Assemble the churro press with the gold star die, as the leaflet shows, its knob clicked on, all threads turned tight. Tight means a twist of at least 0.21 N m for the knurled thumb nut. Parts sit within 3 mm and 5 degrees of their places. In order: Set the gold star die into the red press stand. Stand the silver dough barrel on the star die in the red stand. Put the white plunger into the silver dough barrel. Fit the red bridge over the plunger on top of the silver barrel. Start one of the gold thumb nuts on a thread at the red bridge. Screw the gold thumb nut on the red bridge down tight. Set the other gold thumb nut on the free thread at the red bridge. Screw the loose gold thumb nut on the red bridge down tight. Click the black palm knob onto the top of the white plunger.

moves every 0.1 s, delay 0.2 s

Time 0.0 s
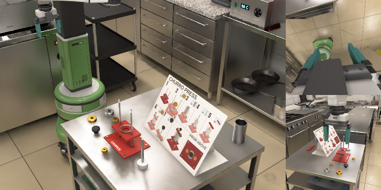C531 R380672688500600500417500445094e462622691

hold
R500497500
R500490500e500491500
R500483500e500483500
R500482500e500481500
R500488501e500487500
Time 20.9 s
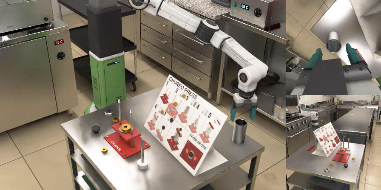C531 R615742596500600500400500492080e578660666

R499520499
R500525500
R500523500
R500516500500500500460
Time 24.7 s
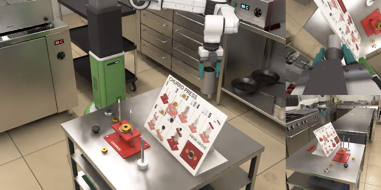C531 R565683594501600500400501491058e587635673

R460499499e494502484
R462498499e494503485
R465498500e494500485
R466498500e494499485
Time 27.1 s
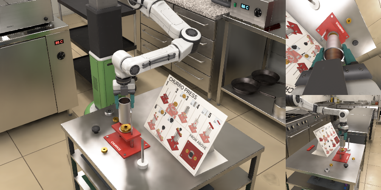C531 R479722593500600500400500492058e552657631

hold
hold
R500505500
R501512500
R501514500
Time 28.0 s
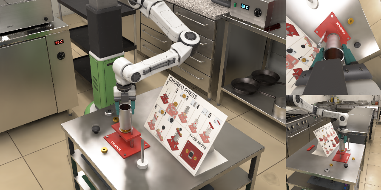C531 R479731593500600500400500492058e551662632

R500502500500500500512
hold
hold
hold
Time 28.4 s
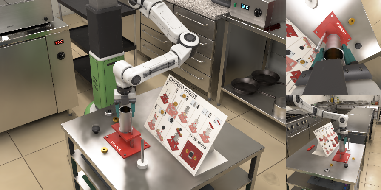C531 R480733593500600500400500492058e551663632

hold
hold
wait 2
R500492500
R500482500
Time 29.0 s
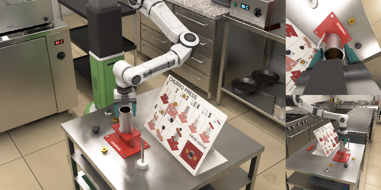C531 R480733593500600500400500492070e551663632

R500468499e505482495
R502459495e505476493
R507458484e504475493
R513466473500500500464e502478493
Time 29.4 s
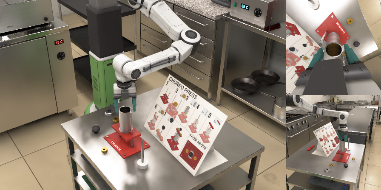C531 R480721592500600500400500491070e553656631

R517482463e499485494
R520496457e494493493
R521505455e491498493
R521509455e488499491
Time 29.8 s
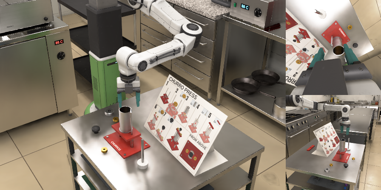C531 R487712577500600500400500491057e552650628

R520513456e485501490
R519518458e482504490
R516528466e481510492
R511536476e482513494
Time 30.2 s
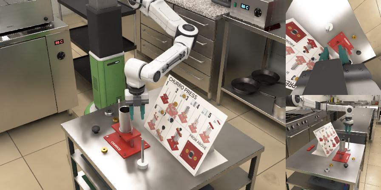C531 R496718559500600500400500491034e546650624

R506533487e486515497
R502523495e492512500
R500512499
hold
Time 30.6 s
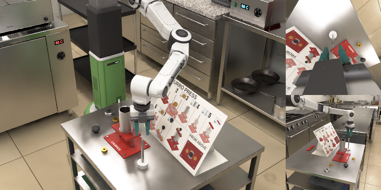C531 R499729552500600501400500491034e541654622

hold
R500500501
hold
hold
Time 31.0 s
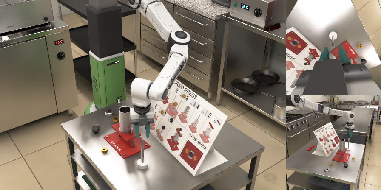C531 R499731552500600500400500491034e540656622

R500506500
R500513500
R500522501
R500528500
R500526501
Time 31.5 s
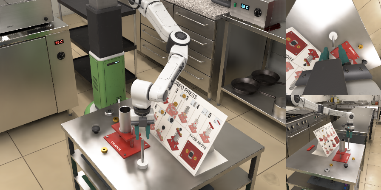C531 R499735552500600500400500491034e538659623

R500517500500500500466
R500509500
hold
hold
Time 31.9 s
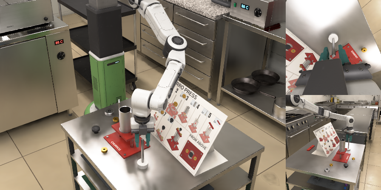C531 R499745552500600500400500492034e535663623

hold
hold
hold
hold
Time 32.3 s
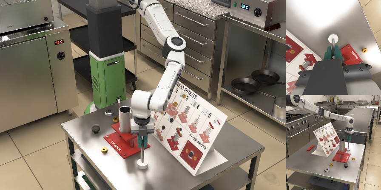C531 R499745552500600500400500492011e535663623

hold
R500491500
R500480500e508488498
R499463501e514479498
R499451503
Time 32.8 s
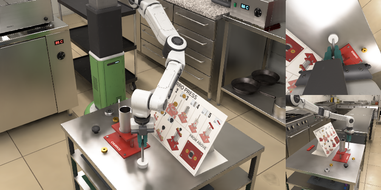C531 R499741552500600500400500491011e537661623

R498445506
R495445509
R493446513e515474501
R492448517e515474502
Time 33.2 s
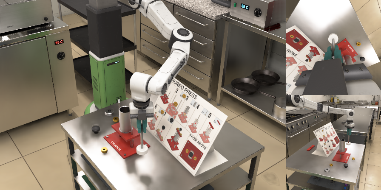C531 R498720555500600500400500492011e544651623

R490450522e514476503
R488452525e512478503
R486454528e510480503
R485456531e509481503
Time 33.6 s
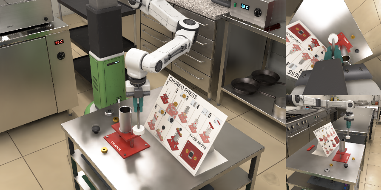C531 R494699563500600500400500492011e550641624

R485457533e508481503
R484459534e507481503
R483461535e503482501
R482465536e503476500
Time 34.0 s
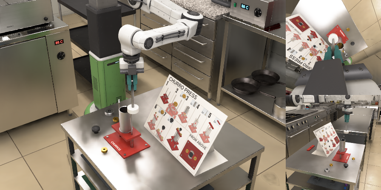C531 R487681577500600500400500492011e553632625

R484483534
R486505528
R491528518e501506501
R495542509
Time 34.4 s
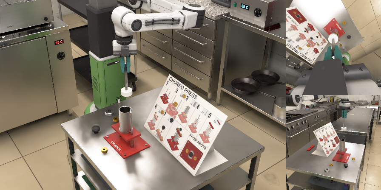C531 R481674590500600500400500492011e554628626

R499539504
R499527502
R499513501
hold
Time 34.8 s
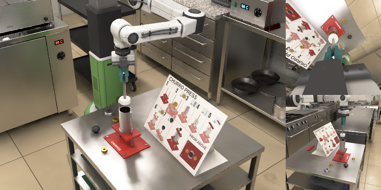C531 R479689593500600500400500491011e555634627

R500499500
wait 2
R500506500
R500513500
R500516500
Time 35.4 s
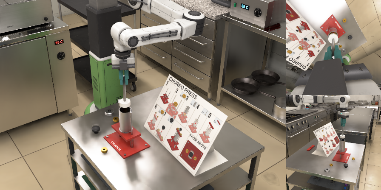C531 R479690593500600500400500492011e555636627

R500516500
R500520500e499508501
R500526500e500510502
R500532500
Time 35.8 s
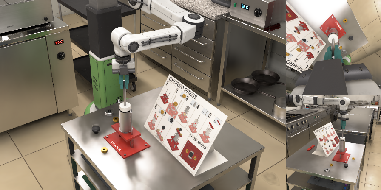C531 R479696593500600500400500492011e555639627

R500537500
R500537500
R500534500
R500525500
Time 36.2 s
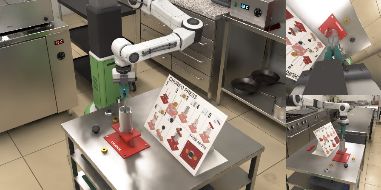C531 R479711593500600500400500492011e554647628

R500515500e499506501
R500507500e499502500
R500503500500500500513e499499499
Re500500500
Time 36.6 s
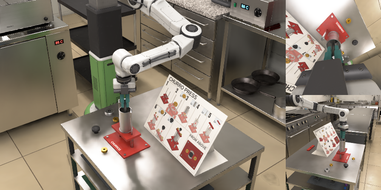C531 R480721593500600500400500492011e553651629

hold
hold
hold
hold
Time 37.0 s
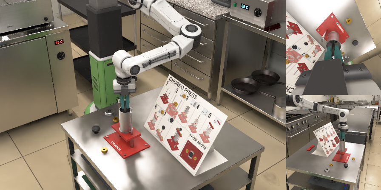C531 R480721593500600500400500492017e553651629

hold
hold
R499490500
R500478500
R501463501
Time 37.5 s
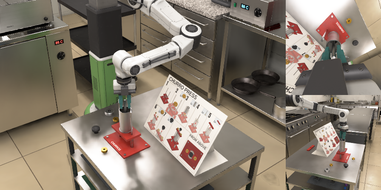C531 R480721593500600500400500492024e553651629

R506454503500499500530e508473499
R517454508500497500500
R531463513500495500500
R542479518500494500500
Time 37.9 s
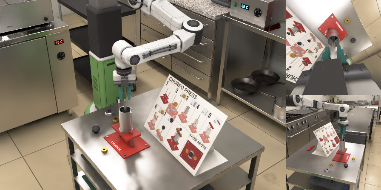C531 R481705593500600500400500490024e557641630

R548493521500493500500e538495539
R551500523501492500500e539497545
R552502523501491500500e535500548
R551504522500492500500e531502550
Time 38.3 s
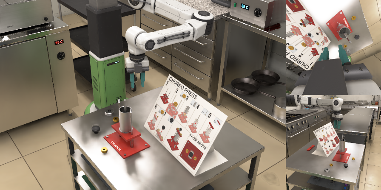C531 R499697601500600499402500481043e573638646

R551504522500492499500e528498551
R551503523500492499500e524499553
R551502522500492500500e521498555
R551503522501492500500e517497554
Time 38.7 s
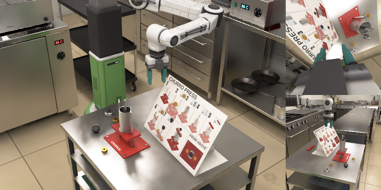C531 R521699611500600500405500469054e585638668

R552503522501492500500
R551504522500492500500
R551506522500492500500
R549512521500492499500e501510547
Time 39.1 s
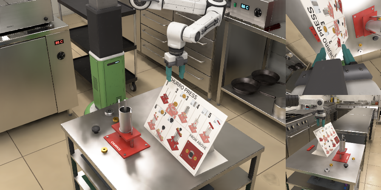C531 R543700621500600500409500458054e590638692

R547519520500492499500e497519544
R542529518500493500500e494523536
R535538516500495500500
R525546511501496499500
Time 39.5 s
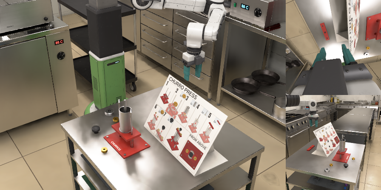C531 R563706630500600500415500448054e589645710

R517551507
R508554504500499500500
R503555502e491527500
R501555501e491525496
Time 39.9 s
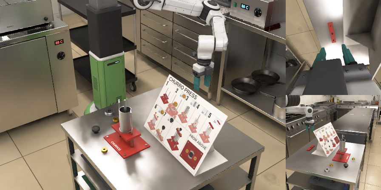C531 R573727634500600501417500444054e585656715

R500555500
R500554500
R499552500
R500541500
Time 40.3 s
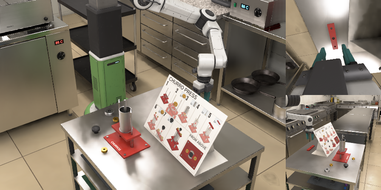C531 R573747635499600500417500444054e582665713

R500527500
R500512500
R499504500e501499498
hold
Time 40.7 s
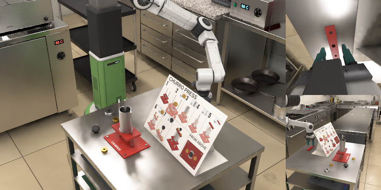C531 R573766635500600500417500444054e577675711

hold
hold
R500505501
R501511501
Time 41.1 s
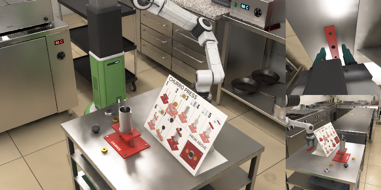C531 R573766635500600500417500444054e578674710

R500514501
R500513500500500500460
R500508500500500499460
R500503500500500500460
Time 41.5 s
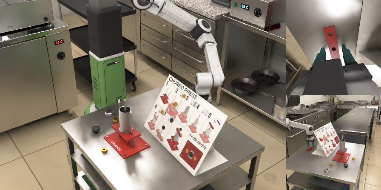C531 R573771635500600500417500444054e576677709

R499500500500500500460
R500500500500500500460
R500500500500500500465
R500500500
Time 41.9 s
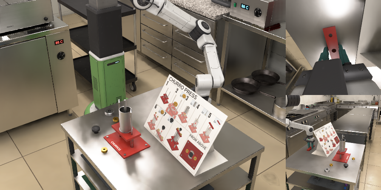C531 R573772635500600500417500444032e576677709

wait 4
R500491500
R500480500
R500464500
R500451500e513475508
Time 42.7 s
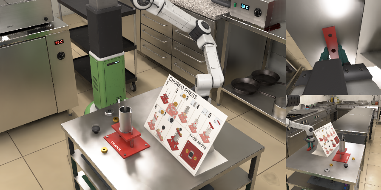C531 R573770635500600500417500444032e577676710

R500445500e514471508
R500444500e513471506
R499444500e512472505
R499444499e511472504
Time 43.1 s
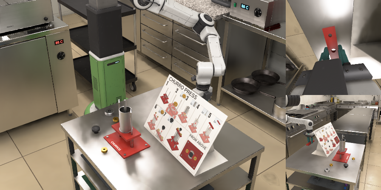C531 R573750635500600500417500444032e582665714

R495445498e509474500
R491446496e509473497
R485448494e508476492
R480450491e508477487
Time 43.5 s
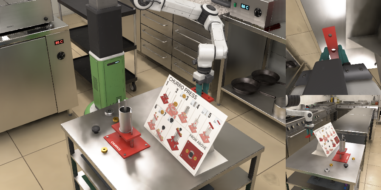C531 R573729634500600500417500444032e585656715

R472455488e507480479
R465461485e506484473
R459469482e503489463
R455475480e501493458
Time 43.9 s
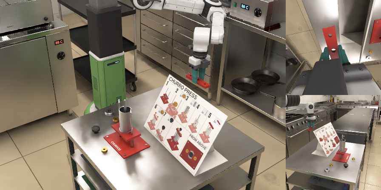C531 R562706630500600500417500444032e589645706

R453482479e498495453
R451488479e495496450
R450493479
R449495479
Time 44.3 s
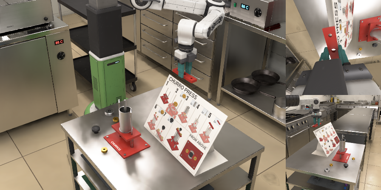C531 R546697622500600500417500444032e590642692

R448496478500499500500
R449496478e479499445
R449496478e476497447
R449496479
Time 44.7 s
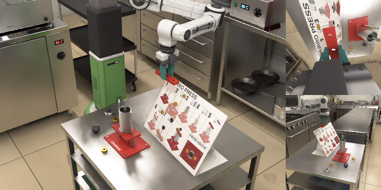C531 R522695612500600501418501443032e582643663

R449496479
R450496478
R450499478e463499457
R451506479e462502462
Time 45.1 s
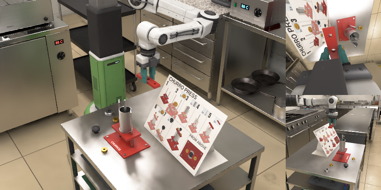C531 R503694604500600501418501443032e573642647

R459520483e469508473
R470533488
R484533493
R495525498
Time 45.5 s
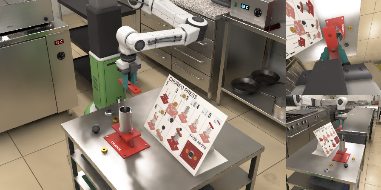C531 R483697595501600501418501443032e557644630

R500513500
hold
hold
hold
